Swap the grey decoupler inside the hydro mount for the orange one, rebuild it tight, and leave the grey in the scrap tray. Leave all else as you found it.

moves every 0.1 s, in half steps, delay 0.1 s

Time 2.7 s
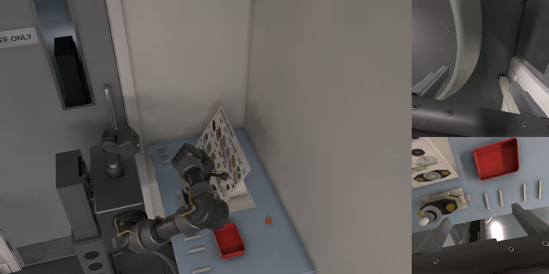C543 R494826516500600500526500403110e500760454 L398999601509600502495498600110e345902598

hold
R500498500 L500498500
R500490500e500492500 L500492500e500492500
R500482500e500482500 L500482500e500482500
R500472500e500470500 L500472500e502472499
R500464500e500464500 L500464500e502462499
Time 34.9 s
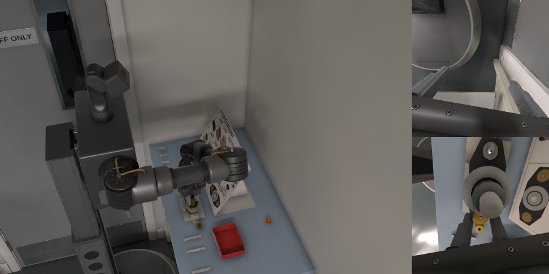C543 R483859541500600500585500553029e522761505 L398948601509600502495498600110e345832598

R498500523515530505500
R507500496514506503500
R514500460
R507500455e510494460
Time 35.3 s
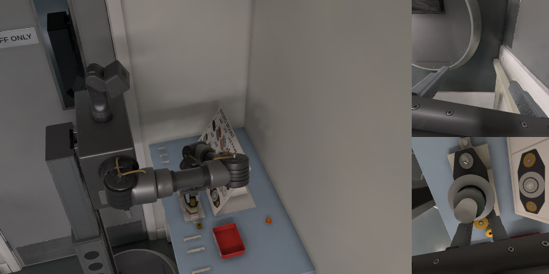C543 R483859543498600507597500526029e523764499 L398948601509600502495498600110e345832598

R491500479e501494497
R481500522
R480500554
R492500550
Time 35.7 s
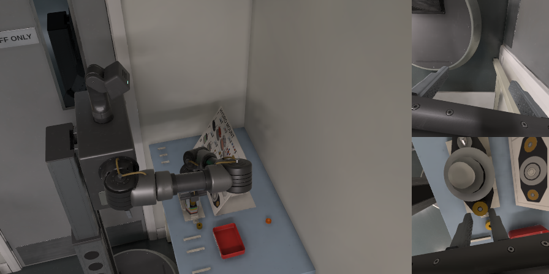C543 R483859539498600508597499526029e524764496 L398948601509600502495498600110e345832598

R507500522
R518500476
R518500448500500500500
R508500450
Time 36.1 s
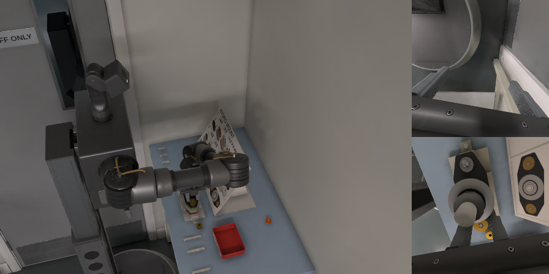C543 R483859544498600508597500526029e523764499 L398948602509600502495499600110e345832598

R491500479
R479500523
R480500554
R491500549
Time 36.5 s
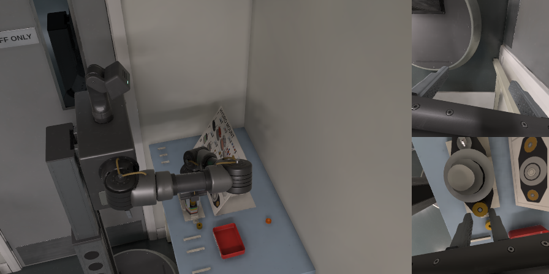C543 R483859539498600508597500526030e524764496 L398948601509600502495498600110e345832598

R509500521
R518500476
R520500446e516492447
R506500451
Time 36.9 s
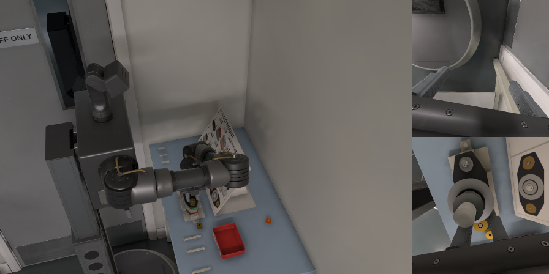C543 R483859544498600507597500526029e523764499 L398948602509600502495499600110e345832598

R493500478
R480500525
R480500554
R490500551
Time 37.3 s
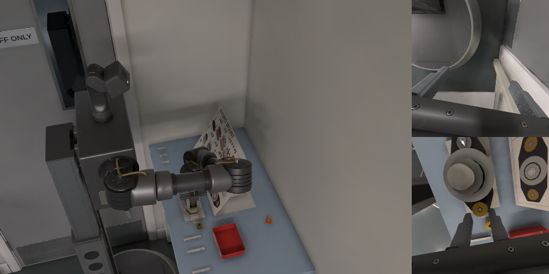C543 R483859539498600508597500526030e524764496 L398948601509600502495498600110e345832598

R505500523
R518498476
R520498446
R506500451
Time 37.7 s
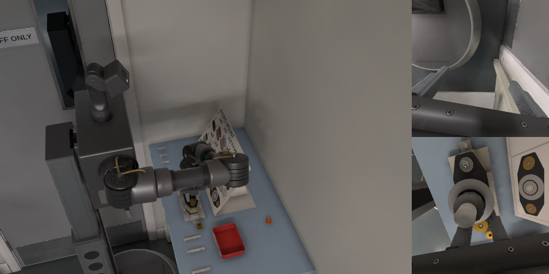C543 R483859544498600507597500526029e523764499 L398948602509600502495499600110e345832598

R493500478
R480500525
R480500554e485498558
R491500549e488496544
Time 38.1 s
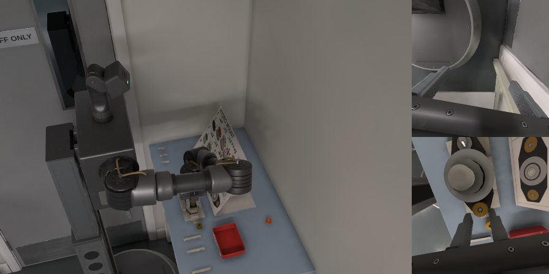C543 R483859539498600508597500526030e524764496 L398948601509600502495498600110e345832598

R507500522
R514500477
R512500445
R507500452
